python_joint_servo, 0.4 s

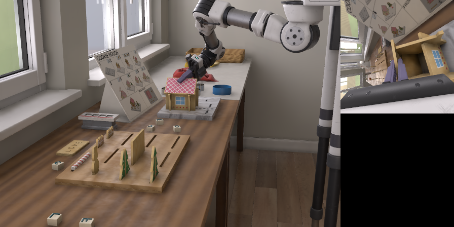R joints 20 104 125 86 103 107 -84, 698 -318 139, 59 62 -52, 1 -64 -77, 7. Torso joints 651. Base. Camera 327 1552 511, 21 -94 -26, -98 -22 0
arm.servo_j([0.344, 1.821, 2.190, 1.504, 1.803, 1.860, -1.463])
arm.gripper.move(0.007)
torso.move(0.651)
base.move(0.000, 0.000, 0.000)

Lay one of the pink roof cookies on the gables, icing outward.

arm.servo_j([0.346, 1.816, 2.192, 1.501, 1.805, 1.858, -1.465])
arm.gripper.move(0.010)
